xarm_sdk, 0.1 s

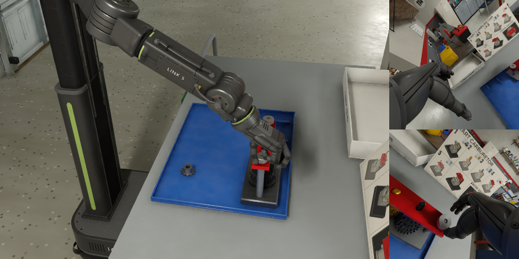R 613 -511 150, 0 0 -100, 100 -4 0, 39, tips 11 13 105, 20 64 105, 5 65 105, -8 34 56, -18 33 50. L 502 -101 485, 0 0 -100, -100 0 0, 81, tips 13 10 103, 18 -89 104, 3 -90 105, -11 -90 102, -24 -88 86. Base. Camera 644 -1301 797, -20 79 -58, 97 22 -4
right.set_servo_cartesian([612.7, -510.8, 150.0, -179.8, -0.2, 87.6])
right.set_gripper_position(412)
right.move_thumb(10.7, 12.6, 104.5)
right.move_index(19.6, 63.8, 105.3)
right.move_middle(5.0, 64.8, 104.9)
right.move_ring(-8.0, 33.6, 55.6)
right.move_little(-18.0, 32.9, 49.9)
left.set_servo_cartesian([502.1, -100.8, 485.3, 179.8, 0.1, -90.0])
left.set_gripper_position(850)
left.move_thumb(12.7, 10.3, 103.3)
left.move_index(17.7, -89.0, 104.3)
left.move_middle(3.3, -89.5, 105.2)
left.move_ring(-10.5, -90.1, 102.1)
left.move_little(-23.7, -87.9, 85.7)
base.move(0.0, 0.0, 0.0)

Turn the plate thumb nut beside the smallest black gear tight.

right.set_servo_cartesian([613.6, -487.8, 150.3, -180.0, -0.1, 87.5])
right.set_gripper_position(400)
right.move_thumb(12.6, 13.9, 104.5)
right.move_index(19.8, 63.6, 105.4)
right.move_middle(4.9, 64.9, 104.9)
right.move_ring(-8.0, 34.5, 55.0)
right.move_little(-17.8, 32.9, 49.9)
left.set_servo_cartesian([500.1, -102.3, 485.9, 179.8, 0.1, -90.0])
base.move(0.2, 0.1, 0.0)
